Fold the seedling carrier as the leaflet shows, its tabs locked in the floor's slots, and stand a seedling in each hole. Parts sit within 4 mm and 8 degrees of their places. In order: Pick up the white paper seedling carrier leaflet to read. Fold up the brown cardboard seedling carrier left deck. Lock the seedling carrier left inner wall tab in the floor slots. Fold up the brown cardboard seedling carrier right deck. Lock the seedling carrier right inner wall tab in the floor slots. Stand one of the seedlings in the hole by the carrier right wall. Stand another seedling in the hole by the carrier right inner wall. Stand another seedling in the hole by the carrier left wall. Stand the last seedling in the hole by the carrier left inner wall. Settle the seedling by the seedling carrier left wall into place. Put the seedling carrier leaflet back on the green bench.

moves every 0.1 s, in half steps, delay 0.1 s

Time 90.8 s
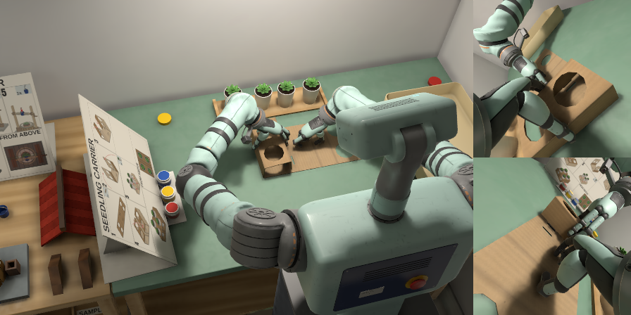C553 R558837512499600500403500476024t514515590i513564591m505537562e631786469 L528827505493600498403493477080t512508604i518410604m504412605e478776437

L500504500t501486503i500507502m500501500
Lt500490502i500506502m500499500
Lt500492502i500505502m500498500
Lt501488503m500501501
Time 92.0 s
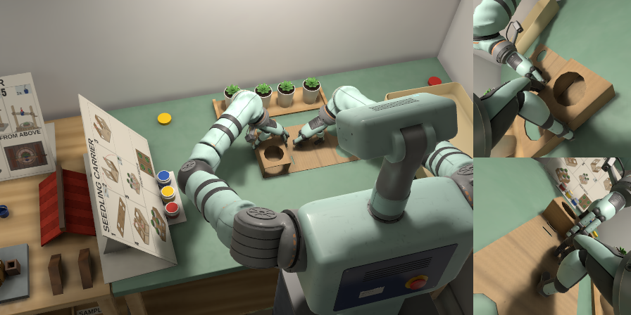C553 R558837512499600500403500476024t514515590i513564591m505537562e631786469 L528827505487599497404487477080t513506605i518410604m504416606e479774439

Lt502464501i499521504m500505500
Lt501463500i499521504m500506500
hold
Lt501461500i499521504
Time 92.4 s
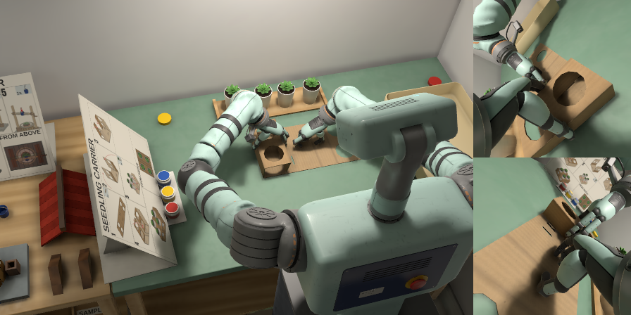C553 R558837512499600500403500476024t514515590i513564591m505537562e631786469 L528827505487599497404487477078t513505605i518412604m504418606e479774439

hold
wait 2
Lt501469502i499516504m500502501
Lt501479502i500510503m500498500
Lt500485502i500506502m500496500
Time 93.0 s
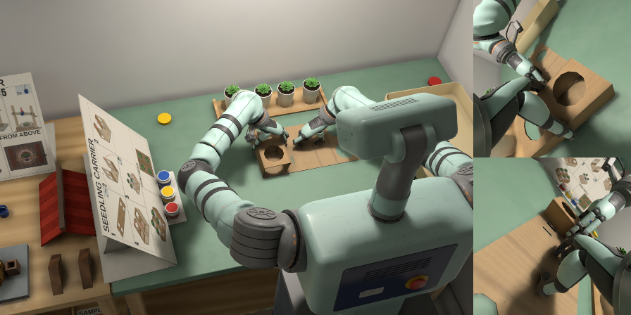C553 R558837512499600500403500476024t514515590i513564591m505537562e631786469 L528827505487599497404487477078t513505605i518410604m504418606e479774439

Lt500489502i500506502
Lt500492502i499505502
Lt500494502i499504502
Lt500494502m500499500
